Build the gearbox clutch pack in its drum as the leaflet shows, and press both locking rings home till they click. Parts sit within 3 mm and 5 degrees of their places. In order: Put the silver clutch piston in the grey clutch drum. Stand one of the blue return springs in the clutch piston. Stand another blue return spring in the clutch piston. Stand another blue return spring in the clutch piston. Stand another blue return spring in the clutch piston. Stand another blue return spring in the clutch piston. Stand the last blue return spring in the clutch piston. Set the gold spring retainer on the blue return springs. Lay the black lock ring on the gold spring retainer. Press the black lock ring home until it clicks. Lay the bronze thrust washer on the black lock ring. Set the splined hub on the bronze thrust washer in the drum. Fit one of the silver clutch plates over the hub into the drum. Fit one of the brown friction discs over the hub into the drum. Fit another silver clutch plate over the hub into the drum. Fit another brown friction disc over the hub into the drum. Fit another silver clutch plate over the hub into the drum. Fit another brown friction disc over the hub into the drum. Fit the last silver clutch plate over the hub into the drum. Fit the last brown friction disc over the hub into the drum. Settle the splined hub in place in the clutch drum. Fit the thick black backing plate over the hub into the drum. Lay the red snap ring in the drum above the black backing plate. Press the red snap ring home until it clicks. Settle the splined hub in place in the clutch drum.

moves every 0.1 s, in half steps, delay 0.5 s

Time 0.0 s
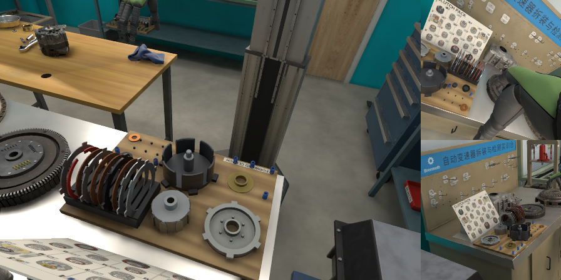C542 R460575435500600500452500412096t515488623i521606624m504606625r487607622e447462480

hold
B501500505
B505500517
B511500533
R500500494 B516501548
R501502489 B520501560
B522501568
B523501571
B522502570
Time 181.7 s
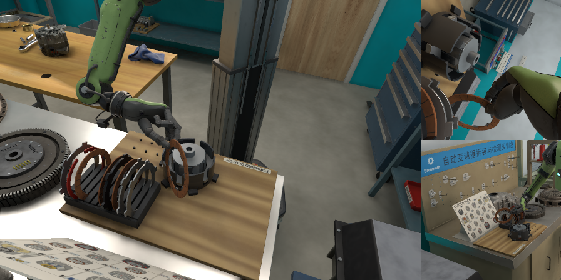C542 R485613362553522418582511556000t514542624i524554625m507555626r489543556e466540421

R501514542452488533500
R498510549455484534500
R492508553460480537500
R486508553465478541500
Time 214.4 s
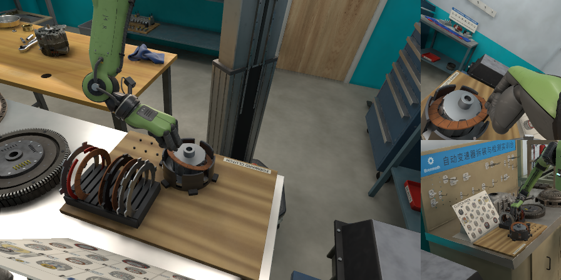C542 R486624370534594496587467463000t521544580i518548624m506544574r490540566e463528415

R497510497500506500500
R497506497500506500500
R494506495500506500500i499500500
R494506495500506500500
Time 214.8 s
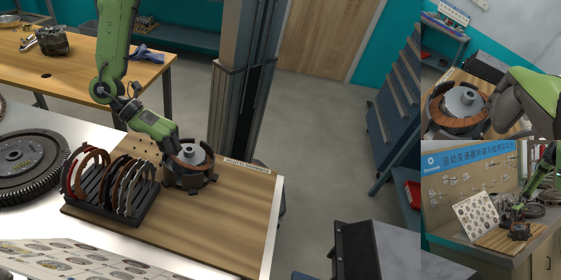C542 R486629371533594493582467454000t521544580i518548624m506544574r490540566e463533419

R494504495500504500500
R494504495500504500500
R494504495500504500500
R496504495500504500500
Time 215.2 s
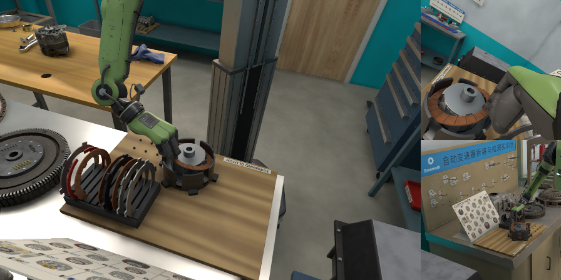C542 R486631370533594490580467449000t521544580i518548625m506544574r490540566e464535421

R496504495500504500500
R496504495500504500500
R497502497
hold
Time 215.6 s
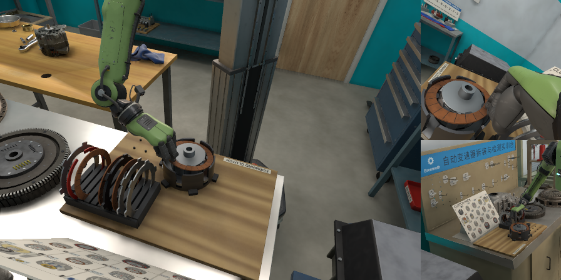C542 R485632369533594489578467447000t521544580i517548625m506544574r490540566e464537421

hold
R499504498501502502500
R499506498
R500506500500504500500
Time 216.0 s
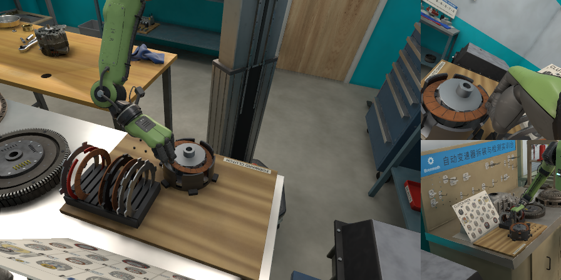C542 R484633368532594488576467444000t521544580i517548625m506544574r490540566e465538421

R500506500
R500506500500504500500
R502506499
hold
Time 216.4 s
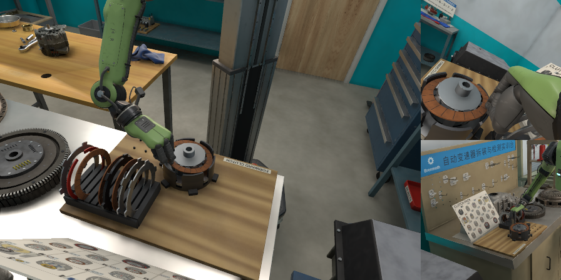C542 R483633368532594488576467443000t521544580i517548625m506544574r490540566e465538421

hold
R502502499500500500500
hold
R501496502500498500500
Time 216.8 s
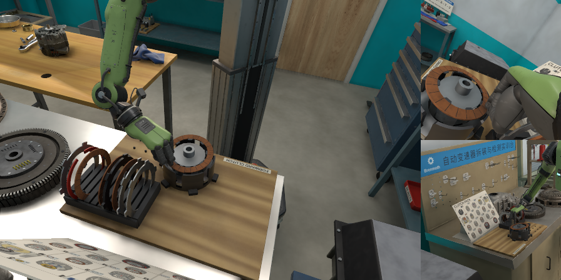C542 R483634368531594487574467441000t521544580i517548625m506544574r490540566e465539422

R501480502500490500500
R503464501500478500500
R509460516500470500500
R520466536500466500500
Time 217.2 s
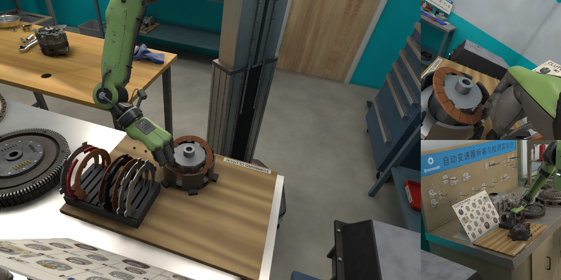C542 R483635367531594487574467441000t521544580i517548625m506544574r490540566e465539422

R528478554499468498500
R534484567501470497500
R533488571501472497500
R529490566501478497500
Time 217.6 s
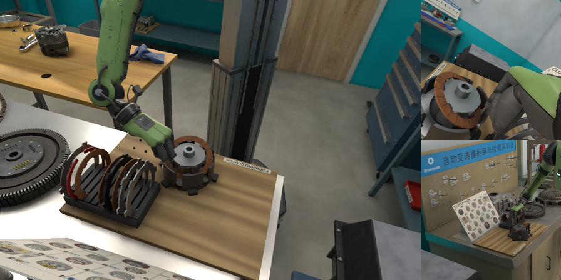C542 R484630368532594490580467449000t521544580i517548625m506544574r490540566e464536420

R523504547499492498500
R515516529501506502500
R507520515501512502500
R502516506501512502500
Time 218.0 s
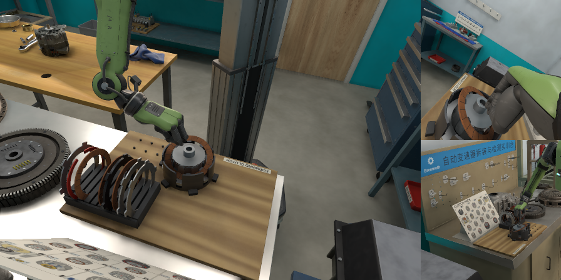C542 R490626380534594498589467469000t521544580i517548625m506544574r490540566e461528418

R501514504500510500500
R502512506500508500500
R502508506500506500500
R502506506500504500500
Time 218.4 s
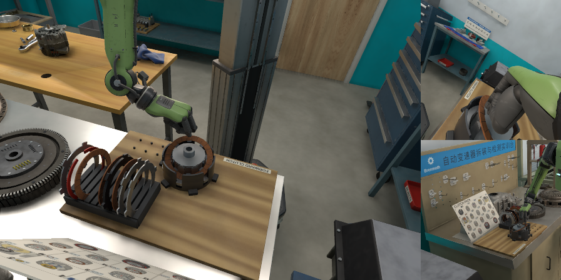C542 R494628389534594499590467472000t521544580i517548625m506544574r490540566e460526421

R501506508500504500500
R501506508
R501504508500502500500
R501504508
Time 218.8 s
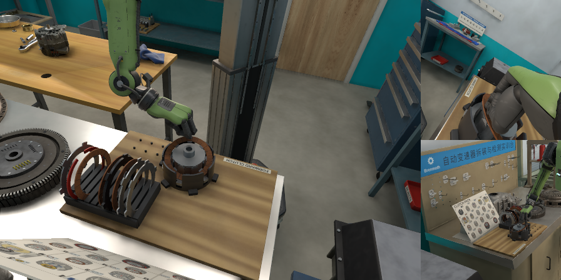C542 R494630390534594497588467466000t521544580i517548625m506544574r490540566e460528425

R499502509
R501502508500502500500
hold
R501500502500500500500
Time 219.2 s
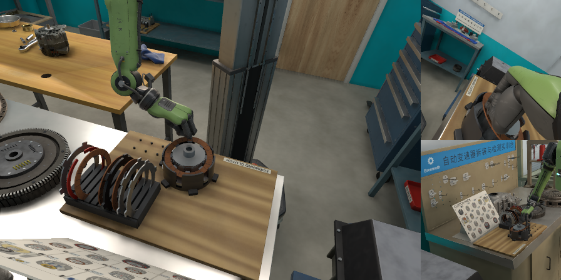C542 R494632392534594496587467464000t521544580i517548625m506544574r490540566e460530427

hold
hold
R501490497500494500500
R503482495500488500500
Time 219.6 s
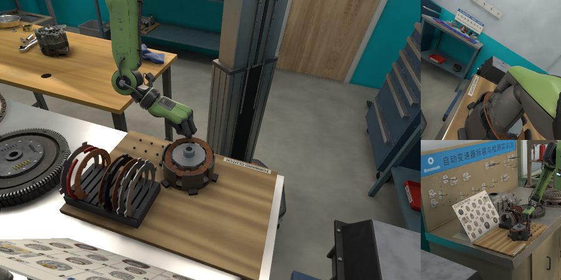C542 R494632393534594496587467463000t521544580i517548625m506544574r490540566e460530429

R510484493501486502500
R520488491501490502500
R528492489
R528496489
R519498494
